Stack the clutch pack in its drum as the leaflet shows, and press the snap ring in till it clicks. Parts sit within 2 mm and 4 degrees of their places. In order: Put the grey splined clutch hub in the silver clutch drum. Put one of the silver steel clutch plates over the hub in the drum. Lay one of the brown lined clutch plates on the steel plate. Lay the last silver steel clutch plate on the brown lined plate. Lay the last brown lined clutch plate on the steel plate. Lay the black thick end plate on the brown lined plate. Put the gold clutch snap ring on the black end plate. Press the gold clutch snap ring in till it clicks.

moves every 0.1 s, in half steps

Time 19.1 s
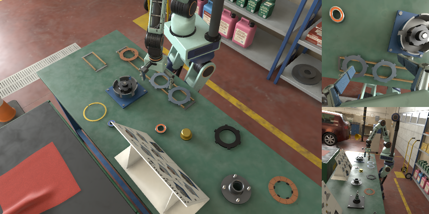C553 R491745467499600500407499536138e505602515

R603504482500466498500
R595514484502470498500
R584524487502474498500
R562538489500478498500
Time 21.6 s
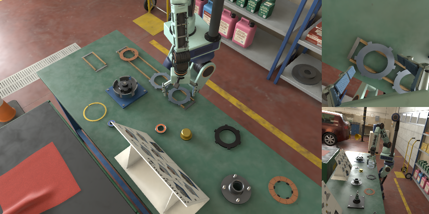C553 R517765464500600500400500503138e513613493

hold
hold
R502500500500500500475
hold
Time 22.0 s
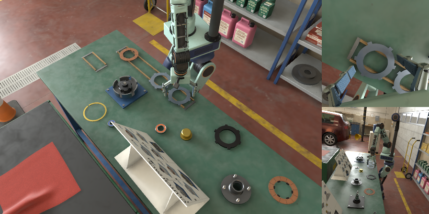C553 R517765464500600500400500503132e513613493

hold
hold
hold
hold
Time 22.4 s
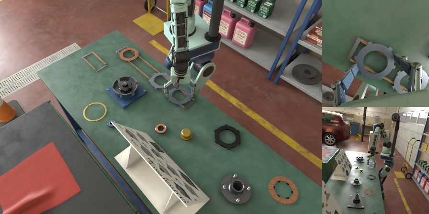C553 R517765464500600500400500503121e513613494

hold
R498502500500500500490
hold
hold
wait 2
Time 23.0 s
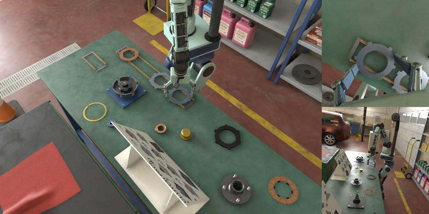C553 R517765464500600500400500503121e512613494

hold
R500488500
R500472500
R498448500500502500500
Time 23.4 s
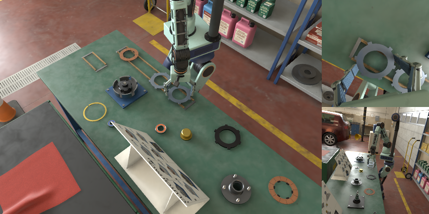C553 R517760464500600500400500503121e512611496

R492430500500504500500
R476430503500506500500
R460438506500508500500
R442454508500508500500
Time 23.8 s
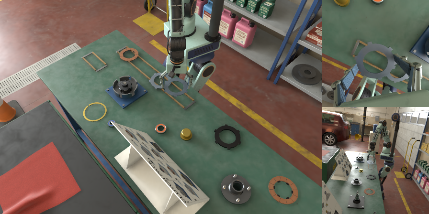C553 R511746465500600499400500508121e511603511

R424468509502508500500
R410484512502510500500
R401492514500512500500
R397498514500514500500
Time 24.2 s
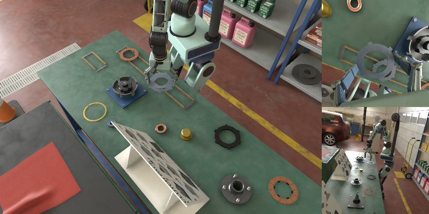C553 R491743468501600500401501516121e505602517

R395498516500514502500
R397500514500512502500
R397500514500512502500
R395500514500512502500
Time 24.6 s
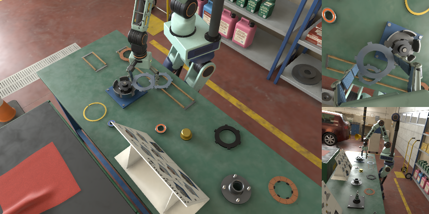C553 R467743471501600500403501525121e496604518

R397500514500510502500
R405502514500508502500
R412504512500508502500
R436510509500506502500
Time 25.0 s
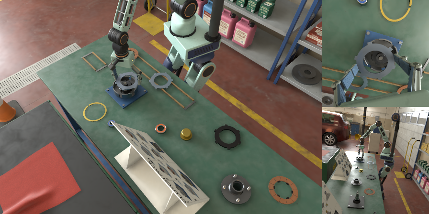C553 R447744474500600500405500532121e486608518

R464512505
R484510503
hold
R500502500
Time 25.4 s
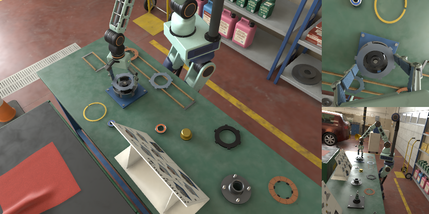C553 R444746474500600500405500532121e483610518

hold
hold
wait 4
R500508500
R500518502
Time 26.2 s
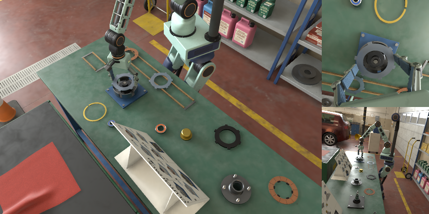C553 R444747474500600500405500532121e482610517

R500524502
R500522500
R500518500500502500500
R500512500
